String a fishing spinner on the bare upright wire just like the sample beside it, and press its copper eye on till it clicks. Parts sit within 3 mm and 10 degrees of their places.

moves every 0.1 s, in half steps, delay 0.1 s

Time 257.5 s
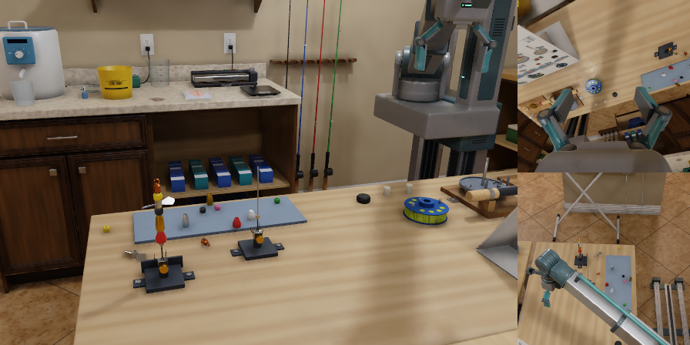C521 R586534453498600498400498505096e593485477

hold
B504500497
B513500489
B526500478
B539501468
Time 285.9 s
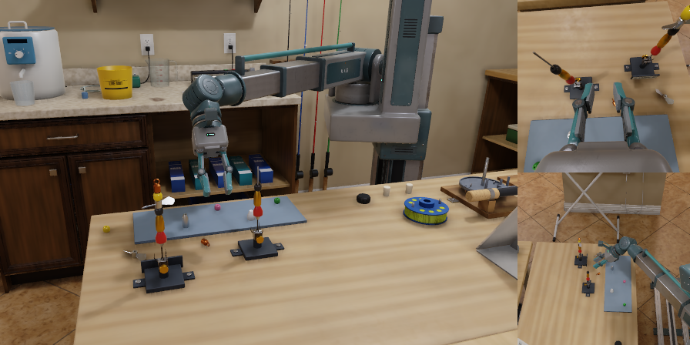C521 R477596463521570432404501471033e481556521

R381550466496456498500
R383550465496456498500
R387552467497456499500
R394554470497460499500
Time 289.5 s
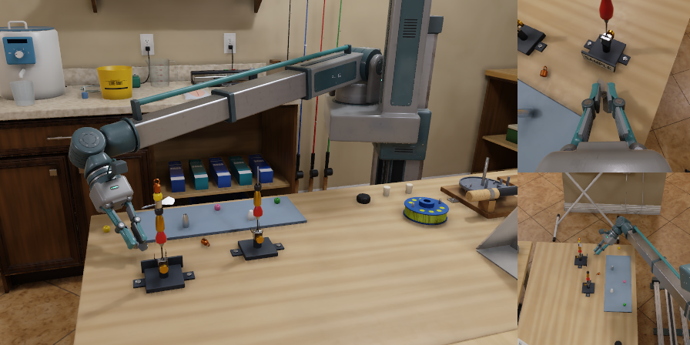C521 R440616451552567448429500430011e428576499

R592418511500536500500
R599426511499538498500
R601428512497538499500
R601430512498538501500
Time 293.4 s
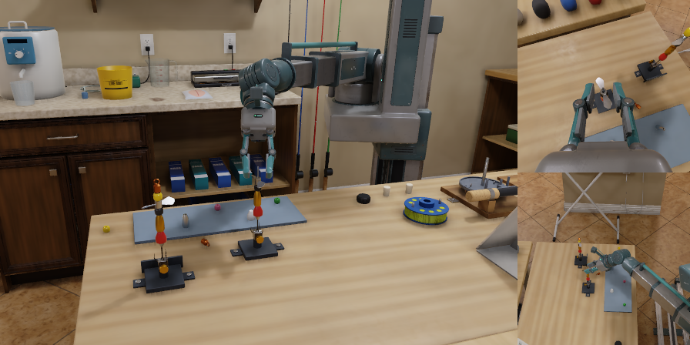C521 R501582462500568426400500500032e513546526

R427496546
R401526528
R383546515
R375554511
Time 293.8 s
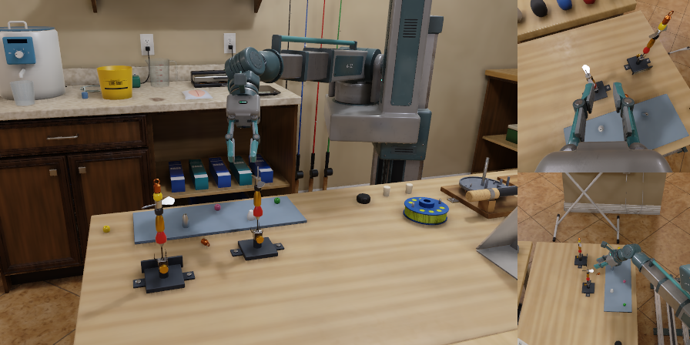C521 R490580471500567426400500500032e504544534

R372556510
R372556510
R375554511
R375556511
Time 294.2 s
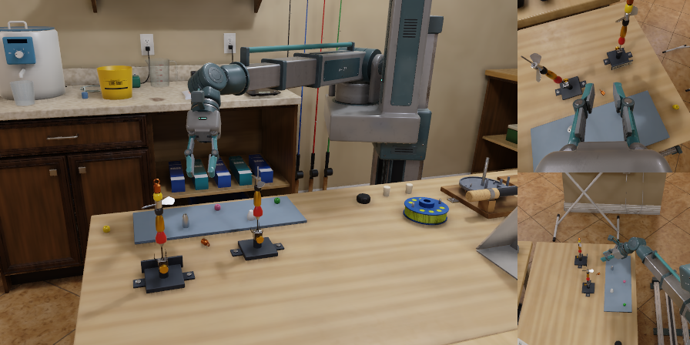C521 R468589473500567426400500500032e484552534

R375554511
R374556512
R375554511
R375554511
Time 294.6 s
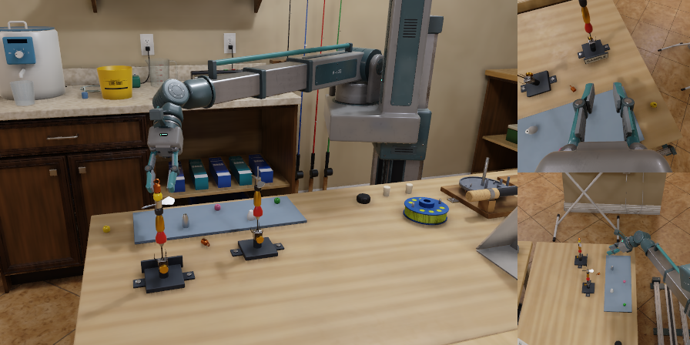C521 R445599475500567426400500500032e463560534

R377556510
R386558509
R409560508
R435558507
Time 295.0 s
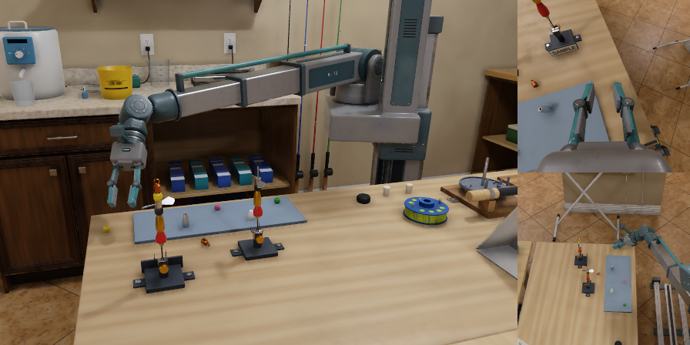C521 R424609477500567426400500500032e443569535

R463544503501502502500
R484528501
hold
hold
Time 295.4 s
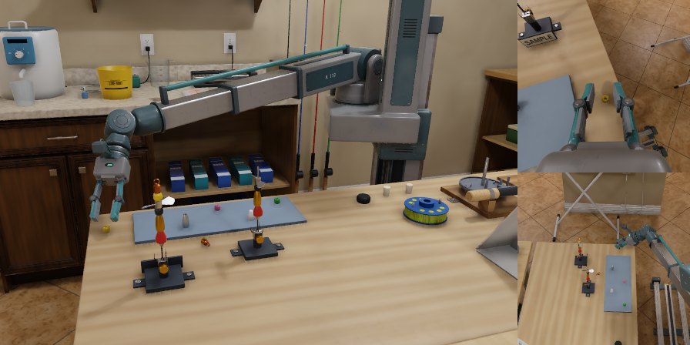C521 R415618477500568426400500501032e435577535

hold
R499514503
R499528506
R497534507
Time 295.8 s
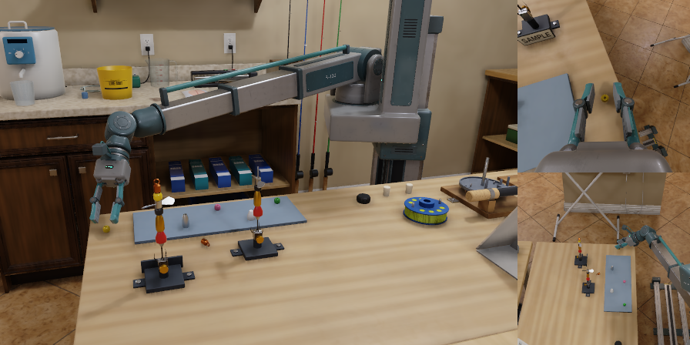C521 R415619478499568427400500501032e435577535

R498528504
hold
R500508500
hold
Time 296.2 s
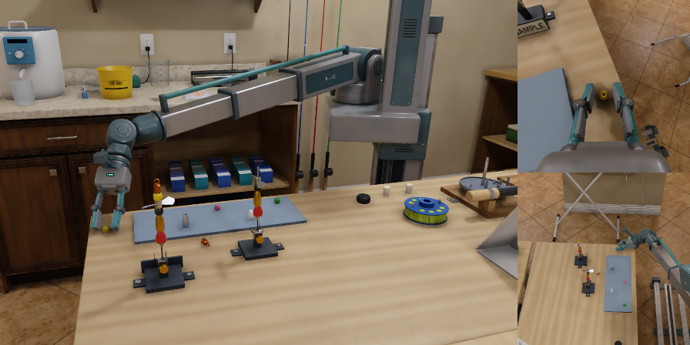C521 R415624478499568426400500501032e435582535

R500500500500500500469
hold
hold
hold
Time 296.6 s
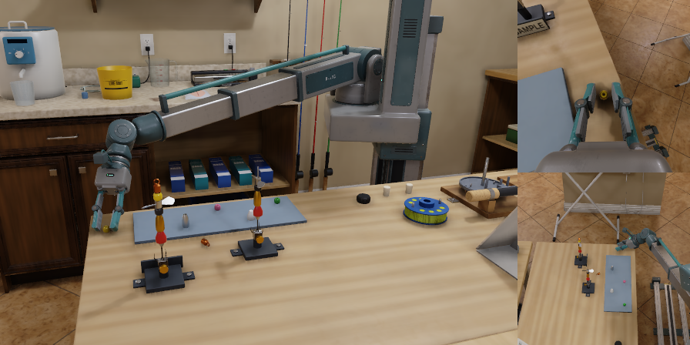C521 R415624478499568426400500501022e435582535

hold
hold
hold
hold
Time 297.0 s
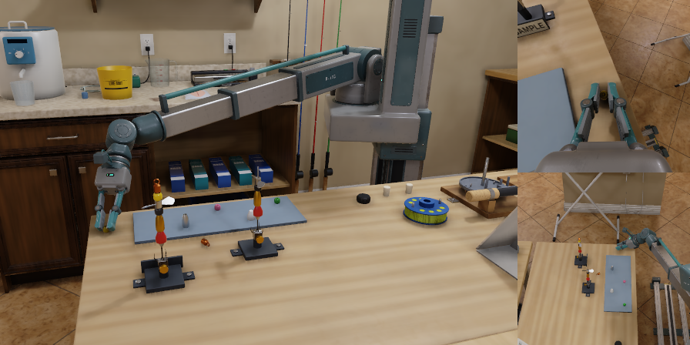C521 R415624478499568426400500501014e435582535

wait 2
R507472500
R517442496
R545416489
R573412483
R598420478
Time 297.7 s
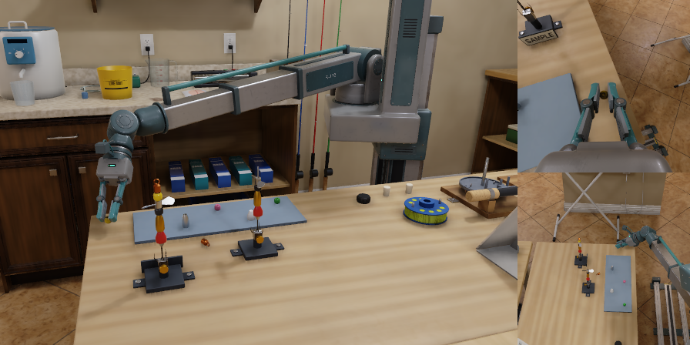C521 R417616478499568426400500501014e438575535

R610430475
R617436473
R618438472
R619438473499498498500
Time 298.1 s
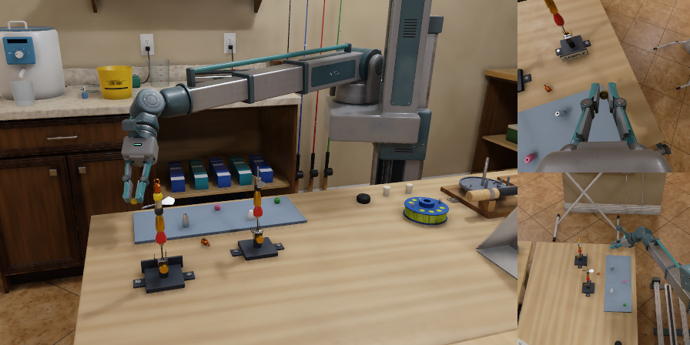C521 R436602474499568427400500501014e455563532

R619440473
R618440472
R618440472
R618440472
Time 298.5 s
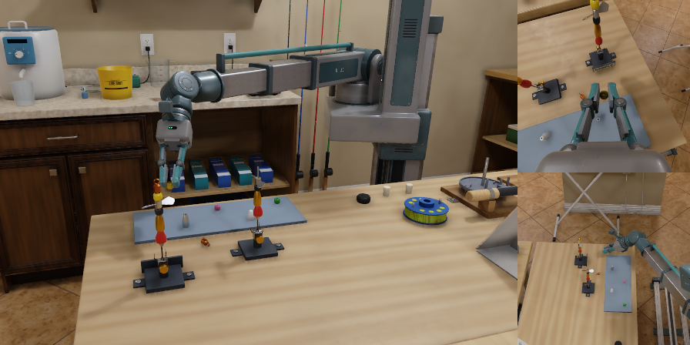C521 R457592469500568426400500501014e474553529

R618440475
R619440473
R617440473
R608446474
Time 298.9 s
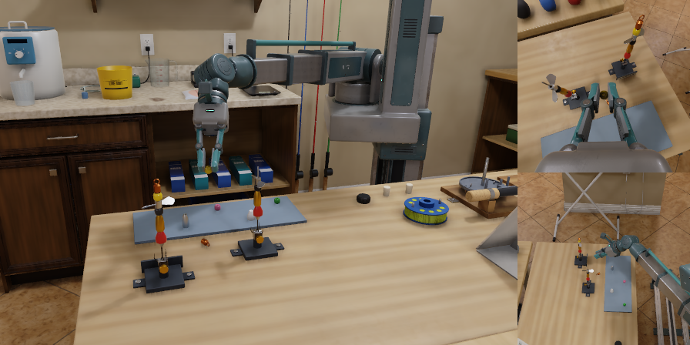C521 R478581464500568426400500501014e493544526

R595456477
R580480483
R563500487
R539516491500498500500
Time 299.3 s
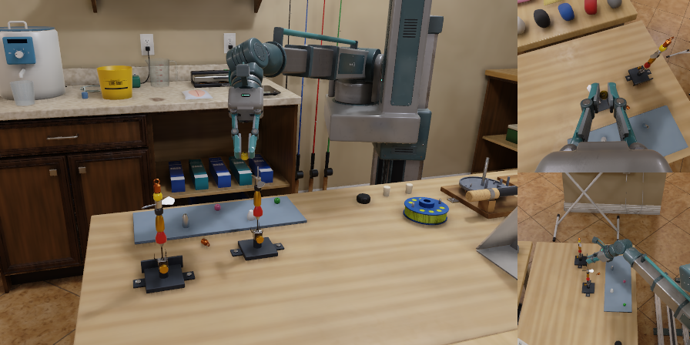C521 R496573460500568426400500501014e509537523

R517522496
R503520498
R499514498
R499510498
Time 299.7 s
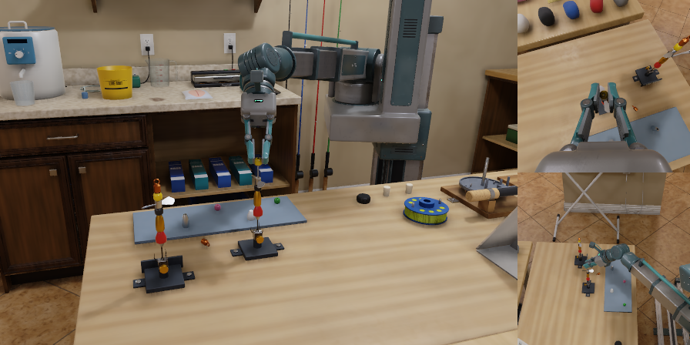C521 R501576459500568426400500500014e513540523

R500508500
hold
hold
hold
